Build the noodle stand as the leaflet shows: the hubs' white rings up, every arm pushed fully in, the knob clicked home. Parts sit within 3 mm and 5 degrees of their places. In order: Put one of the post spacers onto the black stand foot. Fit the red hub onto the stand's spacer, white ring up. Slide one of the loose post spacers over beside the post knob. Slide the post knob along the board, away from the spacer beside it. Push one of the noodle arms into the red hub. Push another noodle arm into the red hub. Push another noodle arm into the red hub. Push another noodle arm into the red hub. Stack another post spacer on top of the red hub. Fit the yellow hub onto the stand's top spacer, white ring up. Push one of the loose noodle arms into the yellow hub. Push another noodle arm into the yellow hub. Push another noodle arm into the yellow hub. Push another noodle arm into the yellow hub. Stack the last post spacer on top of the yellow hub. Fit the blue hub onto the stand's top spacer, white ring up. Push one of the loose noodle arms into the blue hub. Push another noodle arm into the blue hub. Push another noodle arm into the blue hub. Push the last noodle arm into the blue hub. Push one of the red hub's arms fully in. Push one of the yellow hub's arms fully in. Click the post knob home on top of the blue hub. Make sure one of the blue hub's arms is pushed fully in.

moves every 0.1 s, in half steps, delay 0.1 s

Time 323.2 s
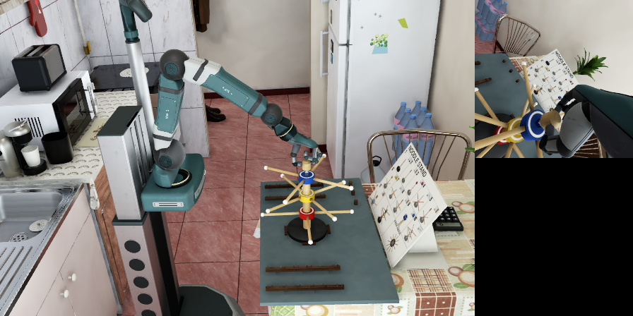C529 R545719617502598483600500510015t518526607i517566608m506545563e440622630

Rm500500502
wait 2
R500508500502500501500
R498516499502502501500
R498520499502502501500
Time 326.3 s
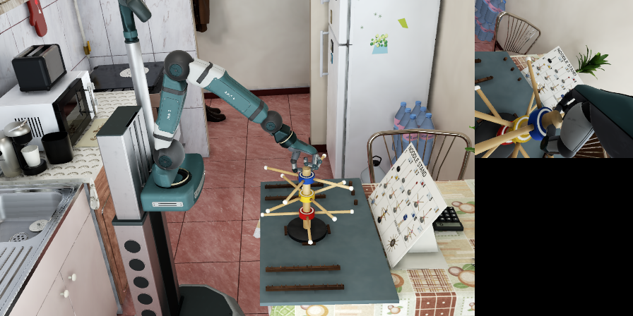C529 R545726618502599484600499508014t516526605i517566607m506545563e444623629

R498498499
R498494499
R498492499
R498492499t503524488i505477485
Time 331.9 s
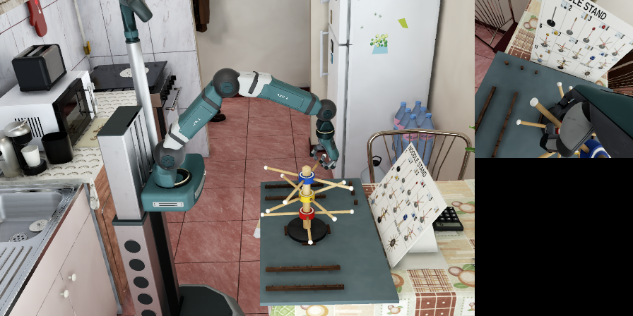C529 R558733644448580531569560459011t518528607i518565608m506544574e481643634

Ri501495500
Ri500495500
Rt500502500i500495500
Rt499498500i500495500
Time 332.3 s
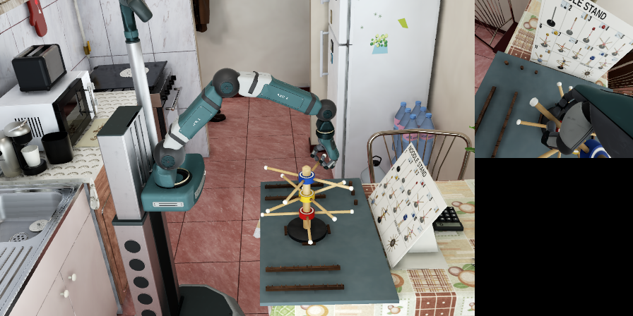C529 R558733644448580531569560459004t518533607i519560608m506544574e481643634

Rt500496500i501495500
Rt500502498i501496498
Rt501514493i502489492m500500498
Rt503523488i504483487m500500497
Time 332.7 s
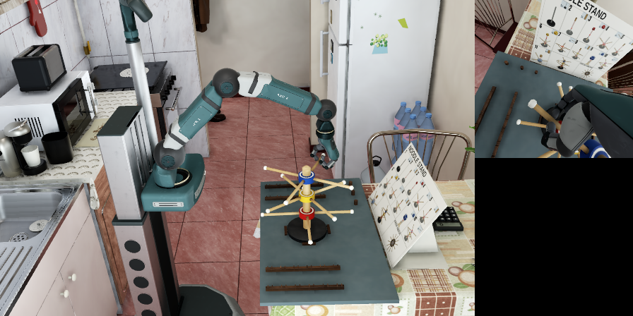C529 R558733644448580531569560459003t518531607i519554608m506544574e481643634

Rt503522487i503481486m500500497
Rt503521487m500500497
Rt503521487i504480484m500500497
Rm500500497
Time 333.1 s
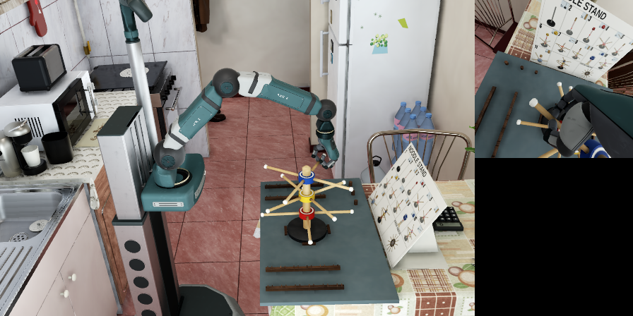C529 R559733644448580531569560459000t517536605i519554608m506544571e481643634

Rm500500497
R502500496500502500500
R504500497m500500497
R504500497500502500500
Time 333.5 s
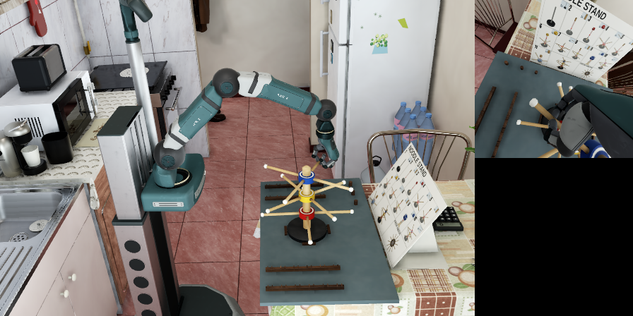C529 R559733644449580531568560459000t517537605i519554608m506544567e481643634

R502500496500502500500m500500497
R501500498
hold
Ri505479483m500501499
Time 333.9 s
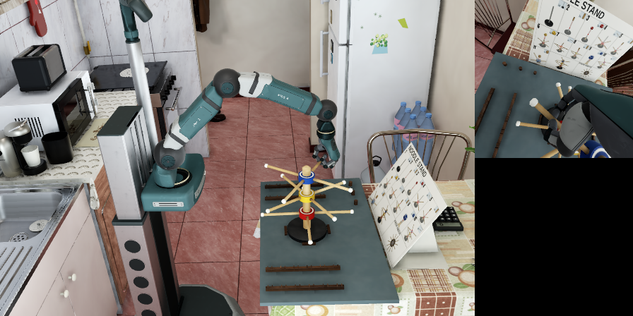C529 R559733644449580532568560458000t517537605i519554608m506544564e481643634

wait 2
R501498498
R501496498t503516491i504483488
Rt501506497i501494496
R500498500t500499500i500501500
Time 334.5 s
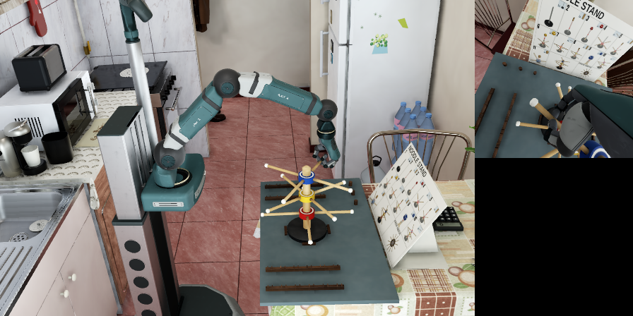C529 R559733643449580532568560458000t517536606i519554608m506545563e481643633

Rt500497500i500503500
Rt500495500i500505500
Rt500491500i499511499m500499505
Rt500492501m500498507
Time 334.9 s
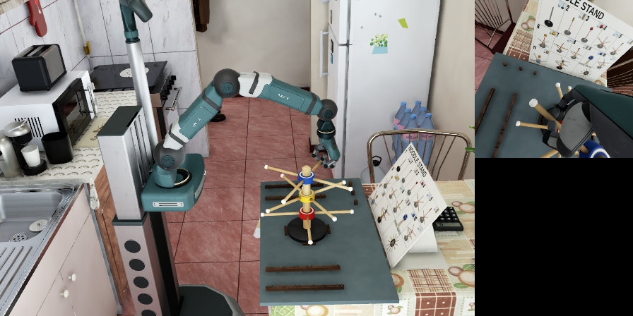C529 R559733643449580532568560458004t517532606i519558608m506545563e481643634

Rt500497501i499506500m500499509
hold
Rt500502500m500501504
Ri500499500
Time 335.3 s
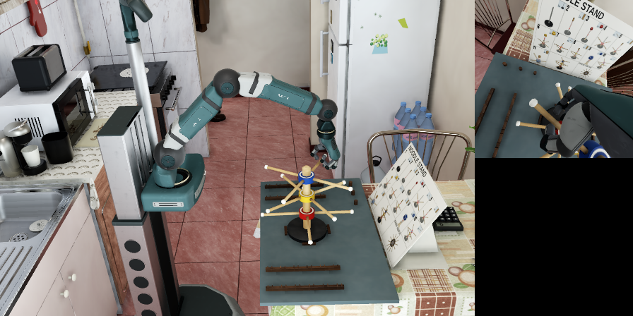C529 R559733643449580532568560458012t517527607i518566608m506543572e481643634

Rm500500502
R501496498
R511482492500502500500
R518468487t499494500i499506500
R513456484t499491500i499509500
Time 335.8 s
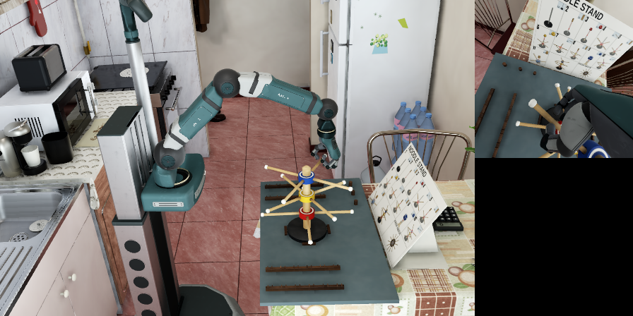C529 R560731643449580532568560457011t517528606i518565608m506543574e481643633

R498446481500498500500
R480424474500494500500
R462406465500490500500
R445404449500490500500
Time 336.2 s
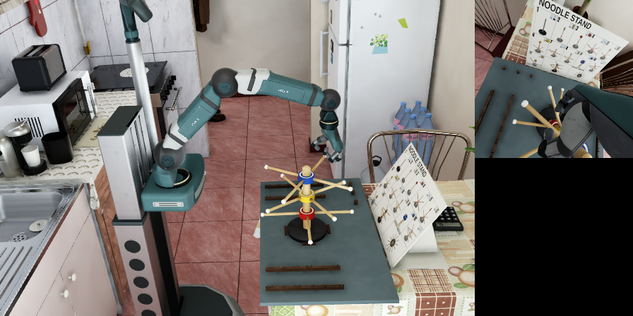C529 R560720639449580531568560458024t516520606i517574608m506543574e479641632

R433412434
R427428420
R422444411501502503500
R420456407501506503500
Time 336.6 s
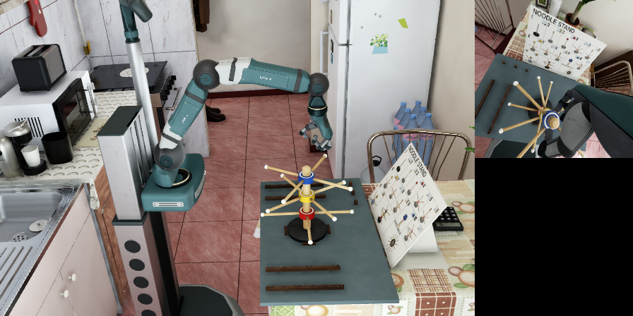C529 R547701625448580529570559461024t516519606i517574608m506543574e464631627

R423464409500508500500
R440474429500508500500
R459482449501506503500
R480492474
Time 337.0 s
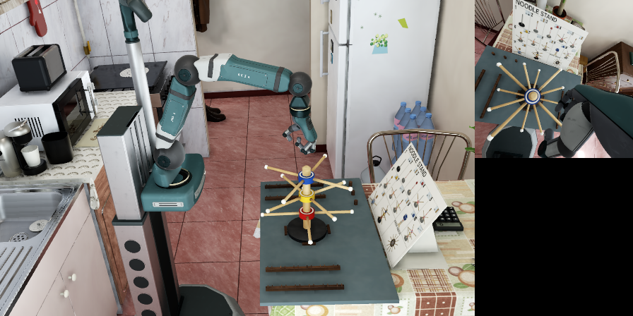C529 R532693607450580532568559458024t516519606i517574608m506543574e452626624

hold
R500500500500500500500
hold
hold
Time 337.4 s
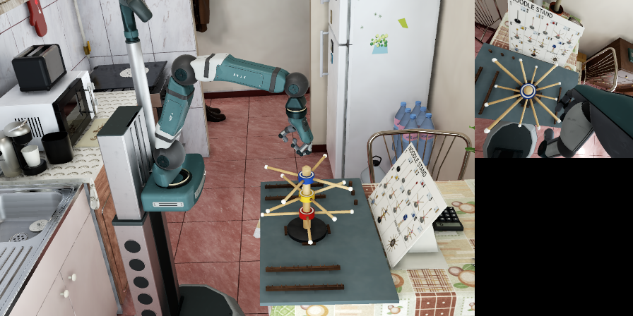C529 R530692604449580533567560457024t516519606i517574608m506543574e450625623

hold
hold
hold
hold
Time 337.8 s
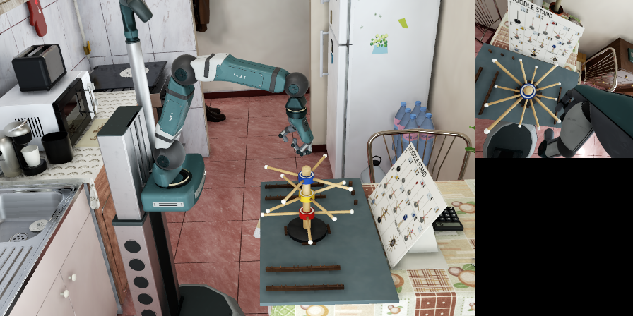C529 R530692604449580533567560457024t516519606i517574608m506543574e450625623

hold
hold
hold
hold
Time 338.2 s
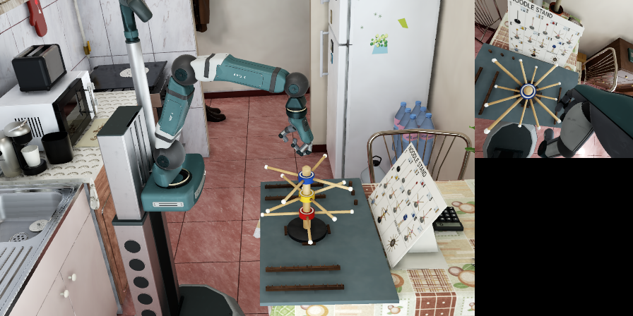C529 R530692604449580533567560457024t516519606i517574608m506543574e450625623

done
